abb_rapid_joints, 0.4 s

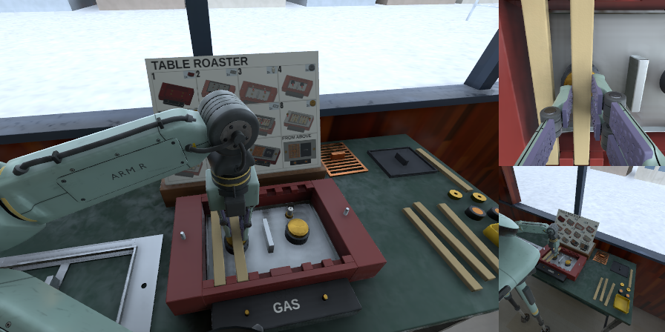R joints -67 104 61 137 -121 -98 104, 502 -31 83, 0 0 -100, 0 -100 0, 19. Torso joints 540. Base. Camera 239 -14 478, 75 -13 -65, -17 -99 0
MoveAbsJ [-67.3,103.9,61.1,137.5,-121.0,-97.8,103.9], vmax, fine, tool0;
g_MoveTo 19.2;
Set_torso [539.5];
Set_base [0.0,0.0,0.0];

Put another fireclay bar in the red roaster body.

g_MoveTo 34.6;
Set_base [-0.1,0.0,0.0];
